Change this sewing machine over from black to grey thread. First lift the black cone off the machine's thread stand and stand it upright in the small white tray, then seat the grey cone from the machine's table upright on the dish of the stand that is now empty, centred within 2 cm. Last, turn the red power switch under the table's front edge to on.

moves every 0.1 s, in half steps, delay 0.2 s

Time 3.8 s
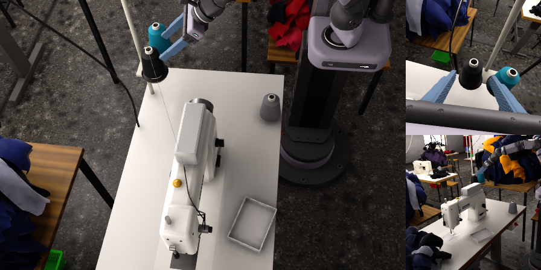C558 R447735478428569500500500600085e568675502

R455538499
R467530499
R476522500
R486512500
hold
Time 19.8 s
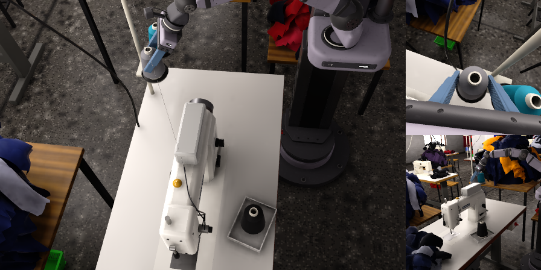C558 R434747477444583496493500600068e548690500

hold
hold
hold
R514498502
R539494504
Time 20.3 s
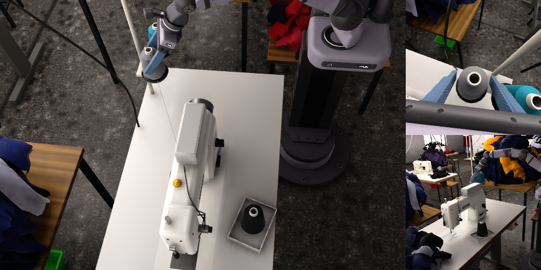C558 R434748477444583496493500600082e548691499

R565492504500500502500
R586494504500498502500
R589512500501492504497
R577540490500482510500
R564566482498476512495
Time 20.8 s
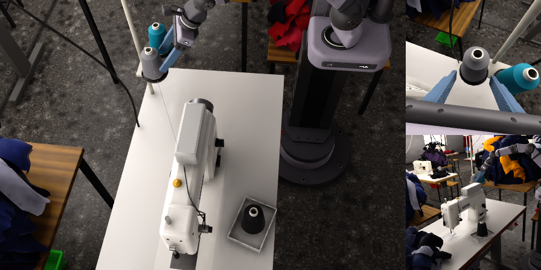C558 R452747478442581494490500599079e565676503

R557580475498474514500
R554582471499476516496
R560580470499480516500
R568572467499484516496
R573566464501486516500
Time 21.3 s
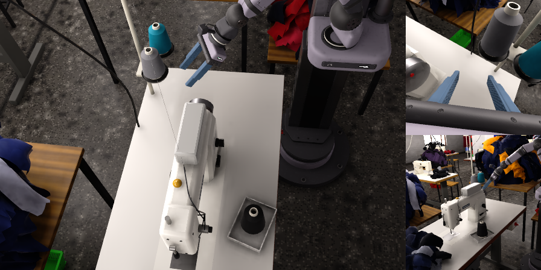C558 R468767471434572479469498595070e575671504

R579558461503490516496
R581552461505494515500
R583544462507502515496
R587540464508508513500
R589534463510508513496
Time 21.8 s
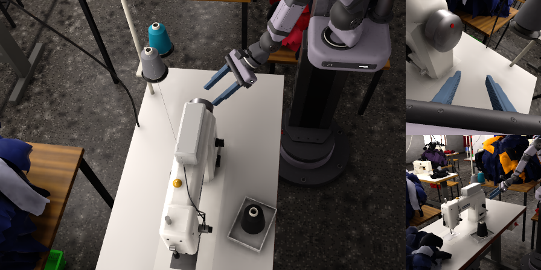C558 R492783460424561478464488593058e576672497

R591528463510506511500
R594522465512504510497
R595518462513502508500
R595518462515502508496
R596520466516502510500
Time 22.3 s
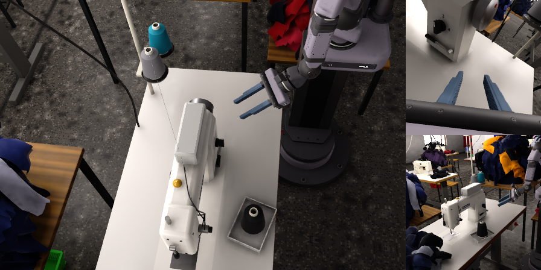C558 R515789451418556488470476592051e584676479

R596526470516500510495
R597532474516500510500
R592540481518498513495
R589550490519498515500
R581560499519496517500
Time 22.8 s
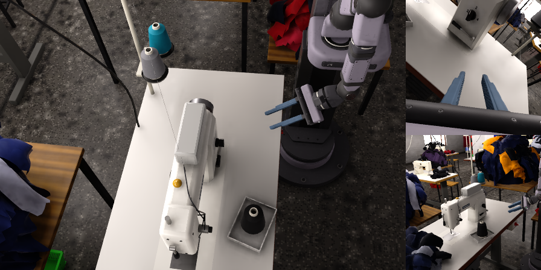C558 R540796444412547496474458587037e603687460

R571570511519496519500
R560576521518496521500
R549582529516496522500
R536584537516496522500
R525584543513496520500
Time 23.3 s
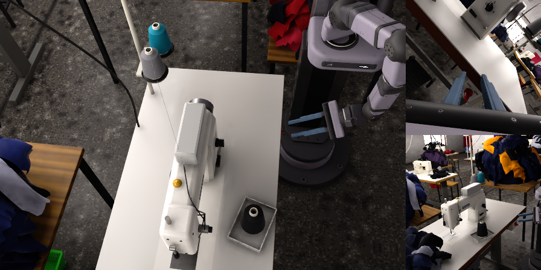C558 R559815447404529499481440577037e627718446

R517576540511498518500
R509558533508498513500
R504536522505500507500
hold
R500504500
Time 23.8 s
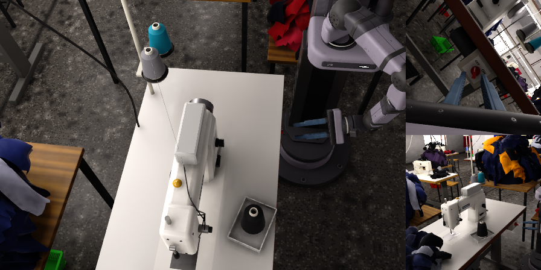C558 R563832456401513499490430571037e638747448

hold
hold
R478498502500500500495
R458498501500500500493
R451500500
R457500499
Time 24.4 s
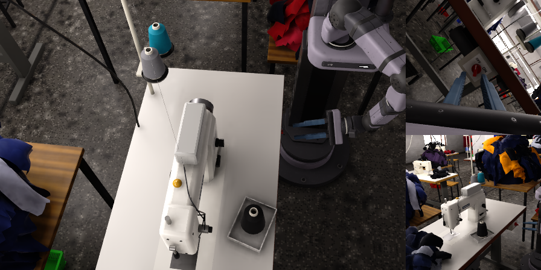C558 R560832456401514500490430571029e634747446

R464502500500498500500
R470502501500498500490
R482502501
R494500499
hold
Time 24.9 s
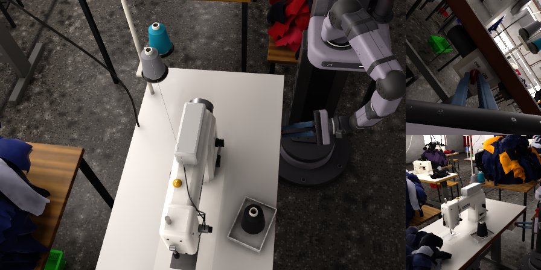C558 R550833456401514499489430571020e625748442

hold
R500500500500500500480
hold
hold
hold
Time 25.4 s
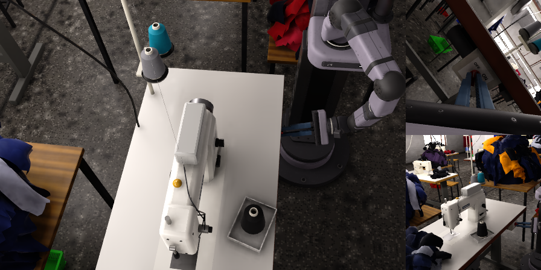C558 R550833456401514499490430571011e624748442

R500502500494500499500
R500502500467504499500
R500502500439508498500
R500502498418510497500
R500502498406512497500
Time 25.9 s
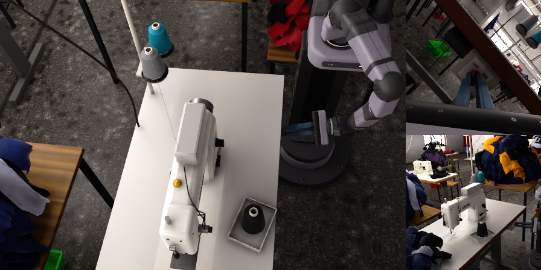C558 R549833456401513499494455589012e624749442

R502502500402514498500
R502502500402514498500
R502502500402512498500
R502502500404512497500
R502500500415510498500
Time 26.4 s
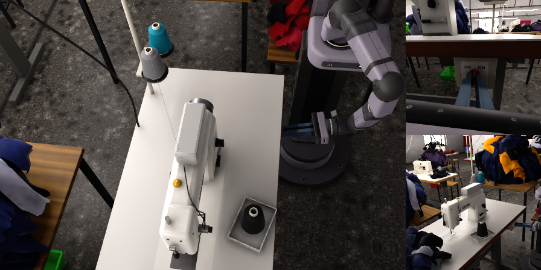C558 R549833456401513500504534594010e624749442

R502500500431508497500
R502500500459504498500
hold
hold
hold
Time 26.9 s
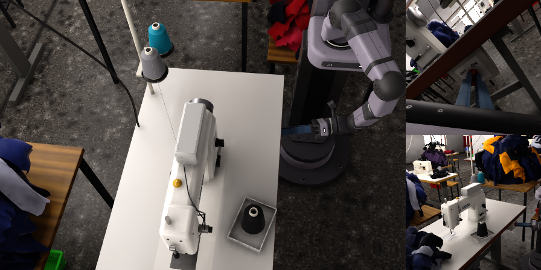C558 R549833456401514499510574567009e624748442

R502500500496502501514
hold
R502500500496500501500
hold
R512498500498500500504
R535494500
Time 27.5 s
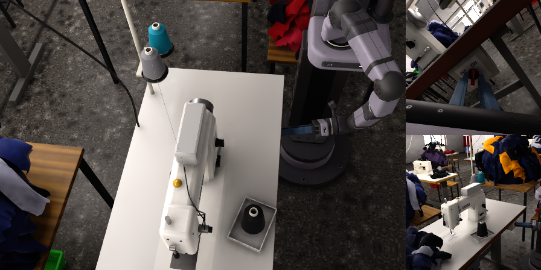C558 R550833456401514498510575565023e624748442

R561492500500502500536
R582490503
R580490503500500500523
R563492502
R538494500
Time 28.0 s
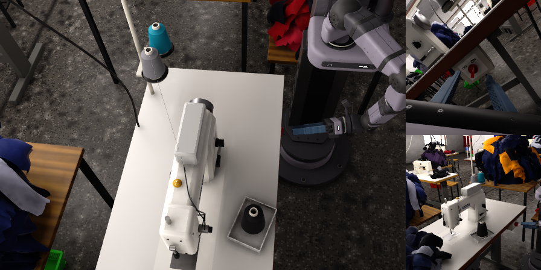C558 R566831456401514498509576565080e641745449

R516498499
hold
hold
hold
hold
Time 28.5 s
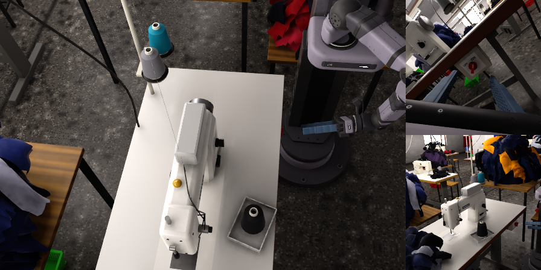C558 R571830457401514499510576565080e645744451

hold
hold
hold
hold
hold
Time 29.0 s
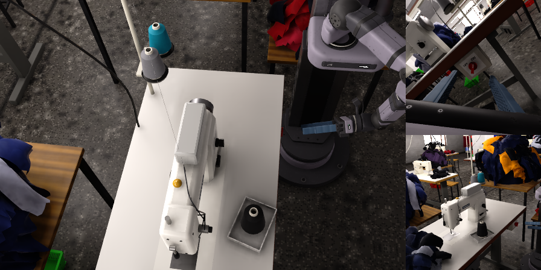C558 R571830457401513499510576565080e645744451

done
